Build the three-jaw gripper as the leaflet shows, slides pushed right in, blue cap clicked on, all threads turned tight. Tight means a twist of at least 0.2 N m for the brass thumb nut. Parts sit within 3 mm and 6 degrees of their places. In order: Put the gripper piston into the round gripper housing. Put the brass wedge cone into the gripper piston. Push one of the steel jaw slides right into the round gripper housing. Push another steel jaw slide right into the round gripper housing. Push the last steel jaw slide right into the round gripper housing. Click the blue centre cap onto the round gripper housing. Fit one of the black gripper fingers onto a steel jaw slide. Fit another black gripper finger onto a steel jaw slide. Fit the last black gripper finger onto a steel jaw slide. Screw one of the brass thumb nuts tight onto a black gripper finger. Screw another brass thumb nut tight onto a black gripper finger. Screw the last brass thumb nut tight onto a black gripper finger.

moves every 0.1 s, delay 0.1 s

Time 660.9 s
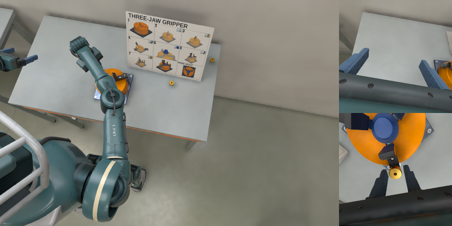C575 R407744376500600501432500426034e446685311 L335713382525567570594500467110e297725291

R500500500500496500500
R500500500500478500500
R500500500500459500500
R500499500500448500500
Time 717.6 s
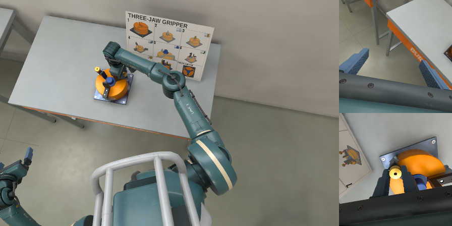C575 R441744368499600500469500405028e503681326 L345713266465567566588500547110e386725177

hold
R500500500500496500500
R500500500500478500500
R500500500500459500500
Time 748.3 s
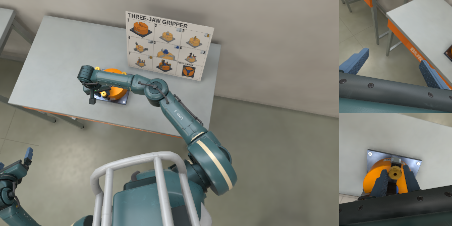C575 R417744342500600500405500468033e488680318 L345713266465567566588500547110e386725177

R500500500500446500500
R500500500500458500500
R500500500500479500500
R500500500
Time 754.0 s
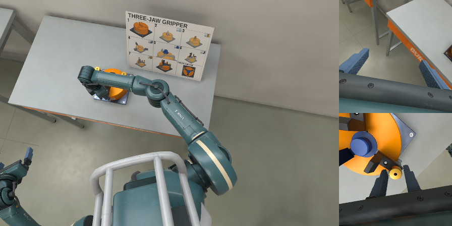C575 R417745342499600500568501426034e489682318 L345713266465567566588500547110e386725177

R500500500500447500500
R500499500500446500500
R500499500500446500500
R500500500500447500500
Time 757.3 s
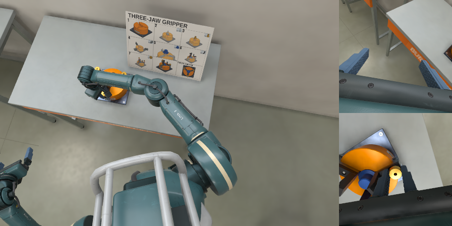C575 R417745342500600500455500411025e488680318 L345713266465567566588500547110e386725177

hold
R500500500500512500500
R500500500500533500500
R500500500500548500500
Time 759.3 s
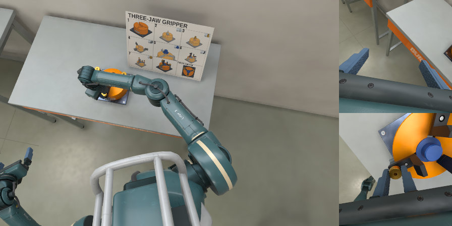C575 R417745342499600500553500585025e489680318 L345713266465567566588500547110e386725177

R500500500500554500500
R500500500500554500500
R500500500500554500500
R500500500500554500500
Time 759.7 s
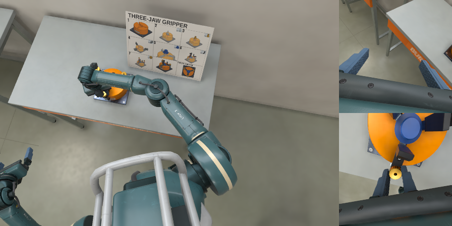C575 R417745342499600501597500523025e489681318 L345713266465567566588500547110e386725177

R500500500500554500500
R500500500500554500500
R500500500500554500500
R500500500500553500500
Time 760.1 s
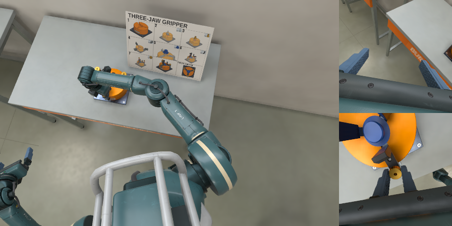C575 R417745342500600501585501448025e489681318 L345713266465567566588500547110e386725177

R500500500500554500500
R500500500500554500500
R500500500500554500500
R500500500500542500500
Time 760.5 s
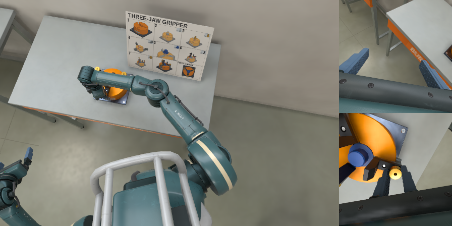C575 R417745342500600500523500403025e488681318 L345713266465567566588500547110e386725177

R500500500500521500500
hold
hold
R500500500500500500510
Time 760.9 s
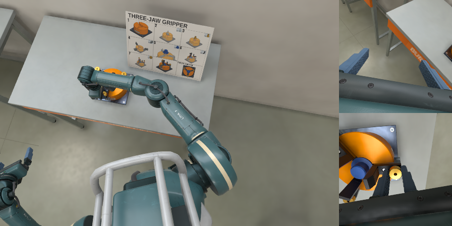C575 R417745342500600500495500400025e488681318 L345713266465567566588500547110e386725177

R500500500500500500509
hold
hold
R500500500500496500500
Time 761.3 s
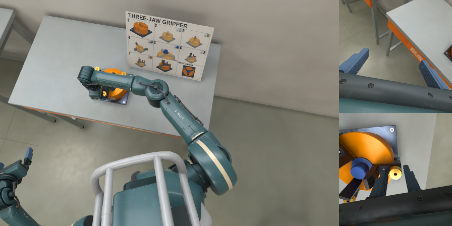C575 R417745342500600500495500400034e488681318 L345713266465567566588500547110e386725177

R500500500500478500500
R500500500500458500500
R500500500500449500500
R500500501500447500500
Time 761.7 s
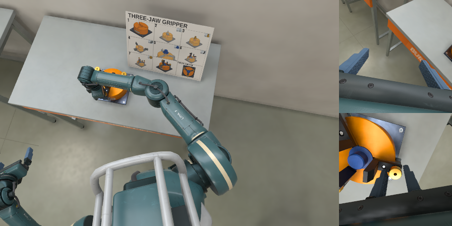C575 R417745342500600500535500406034e488681318 L345713266465567566588500547110e386725177

R500500501500446500500
R500500500500446500500
R500500499500447500500
R500500500500446500500
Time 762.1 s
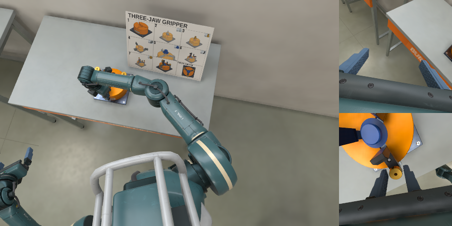C575 R417745342500600501591501458034e488681318 L345713266465567566588500547110e386725177

R500500500499446500500
R500500500499447500500
R500500500500446500500
R500500500500446500500
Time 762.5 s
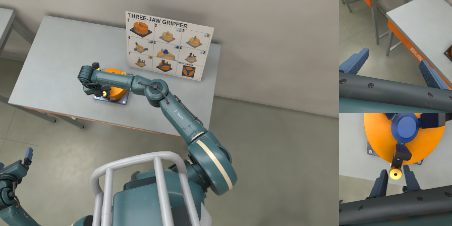C575 R417745342500600500594500533034e488681318 L345713266465567566588500547110e386725177

R500500500500446500500
R500500500500446500500
R500500500500446501500
R500500500500446501500
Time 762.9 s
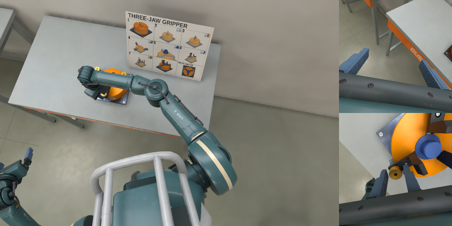C575 R417745342500600500543500590034e488680318 L345713266465567566588500547110e386725177

R500500500500446500500
R500500500500446500500
R500499500500447500500
R500499501500446500500
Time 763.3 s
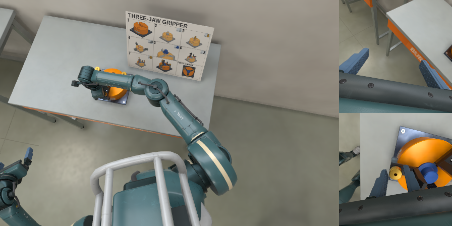C575 R417745342499600500467500594034e488680318 L345713266465567566588500547110e386725177

R500500500500446500500
R500500500500447500500
R500500500500447500500
R500500500500446500500
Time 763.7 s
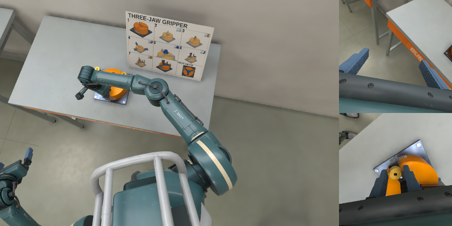C575 R417745342499600500410499544034e488680318 L345713266465567566588500547110e386725177

R500500500500446500500
R500500500500446500500
R500500500500446500500
R500500500500446500500
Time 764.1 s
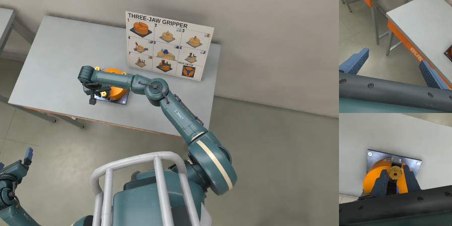C575 R417745342499600500405499467034e488680318 L345713266465567566588500547110e386725177

R500500500500447500500
R500500500500450500500
R500500500500467500500
hold
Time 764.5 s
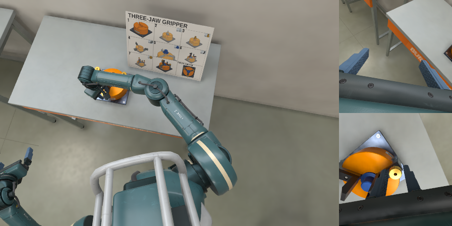C575 R417745342499600500451500413034e489679318 L345713266465567566588500547110e386725177

hold
hold
R500500500500500500466
hold
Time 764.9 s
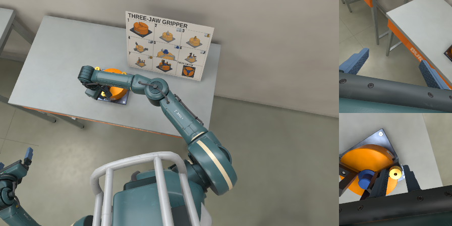C575 R417745342499600500455500411032e489679318 L345713266465567566588500547110e386725177

hold
hold
R500500500500512500500
R500500500500533500500
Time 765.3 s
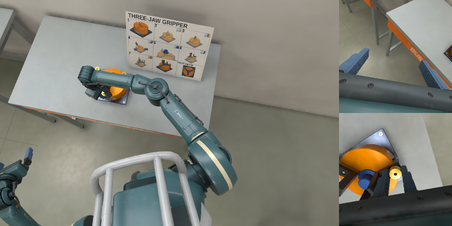C575 R417745342499600500454500411025e489679318 L345713266465567566588500547110e386725177

R500500500500549500500
R500500500500554500500
R500500500500554500500
R500500500500555500500
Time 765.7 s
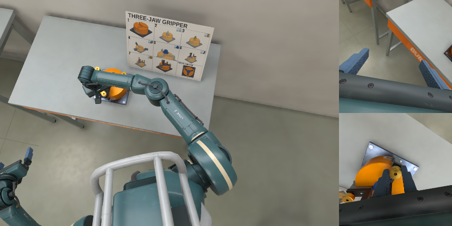C575 R417745342499600500408499460025e489679318 L345713266465567566588500547110e386725177

R500500500500555500500
R500500500500555500500
R500500500500554500500
R500500500500555500500
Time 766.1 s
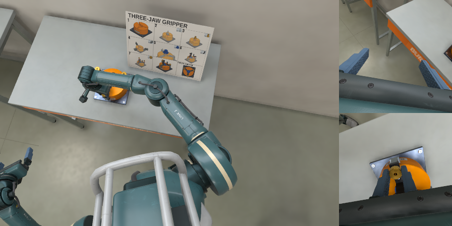C575 R417745342499600500407499538025e489680318 L345713266465567566588500547110e386725177

R500500500500555500500
R500500500500555500500
R500500500500554500500
R500500500500554500500
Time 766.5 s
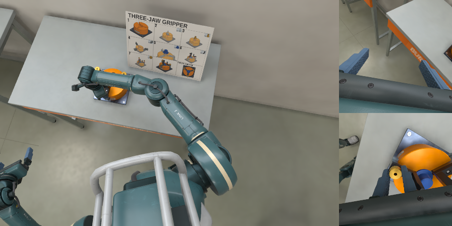C575 R417745342500600500462499593025e488680318 L345713266465567566588500547110e386725177

R500500500500555500500
R500500500500555500500
R500500500500554500500
R500501500500554500500
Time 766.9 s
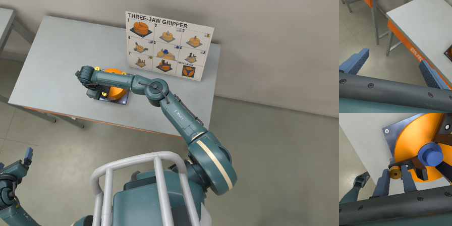C575 R417745342500600500539500592025e488680318 L345713266465567566588500547110e386725177

R500501500500555500500
R500500500500555500500
R500500500500555500500
R500501500500555500500
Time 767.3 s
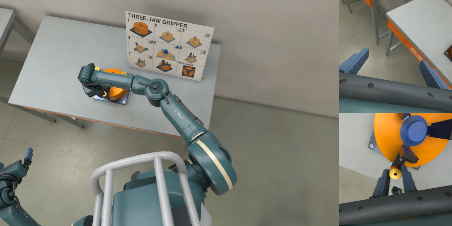C575 R417745342500600500593500537025e488680318 L345713266465567566588500547110e386725177

R500501500500555500500
R500501500500555500500
R500500501500555500500e500506499
R500500501500555500500
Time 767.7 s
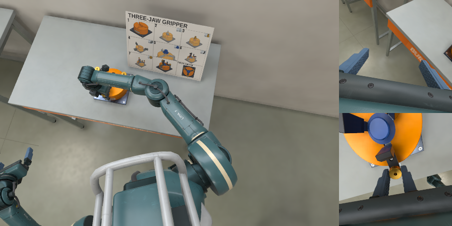C575 R417745342499600500592501460025e488681318 L345713266465567566588500547110e386725177

R500500500500545500500
R499500500500523500500
R499500500500507500500
hold
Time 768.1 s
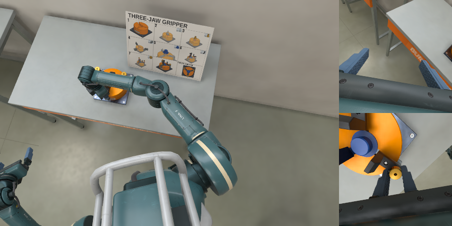C575 R417745342500600500562500422025e489682318 L345713266465567566588500547110e386725177

hold
R500500500500507500500
R500500500500513500500
R500500500500511500500
